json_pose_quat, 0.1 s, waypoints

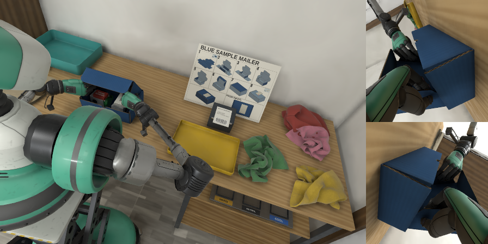R 542 -133 106, 96 8 -25, -8 100 1, 0, tips 14 37 123, 20 50 125, 3 48 124, -12 47 121, -27 49 109. L 554 74 104, 94 -23 -24, 23 97 -1, 0, tips 13 -38 123, 20 -50 125, 4 -49 123, -12 -49 120, -28 -49 109. Base. Camera -229 -397 854, 67 1 -75, 17 -98 14
{"right": {"position": [0.542, -0.133, 0.106], "rotation": [0.612, -0.029, 0.790, 0.029], "gripper": 0.000, "thumb": [0.014, 0.037, 0.123], "index": [0.020, 0.050, 0.125], "middle": [0.003, 0.048, 0.124], "ring": [-0.012, 0.047, 0.121], "little": [-0.027, 0.049, 0.109]}, "left": {"position": [0.554, 0.074, 0.104], "rotation": [0.611, 0.090, 0.783, -0.075], "gripper": 0.000, "thumb": [0.013, -0.038, 0.123], "index": [0.020, -0.050, 0.125], "middle": [0.004, -0.049, 0.123], "ring": [-0.012, -0.049, 0.120], "little": [-0.028, -0.049, 0.109]}, "base": [0.000, 0.000, 0.000]}

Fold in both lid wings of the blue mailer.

{"right": {"position": [0.541, -0.132, 0.098], "rotation": [0.603, -0.030, 0.796, 0.031], "thumb": [0.021, 0.069, 0.107], "index": [0.019, 0.032, 0.115], "middle": [0.005, 0.039, 0.119], "ring": [-0.012, 0.046, 0.120], "little": [-0.028, 0.049, 0.109]}, "left": {"position": [0.553, 0.073, 0.093], "rotation": [0.606, 0.092, 0.787, -0.076], "thumb": [0.021, -0.070, 0.107], "index": [0.019, -0.029, 0.113], "middle": [0.005, -0.043, 0.120], "ring": [-0.012, -0.046, 0.119], "little": [-0.027, -0.050, 0.109]}, "base": [0.000, 0.000, -0.001]}
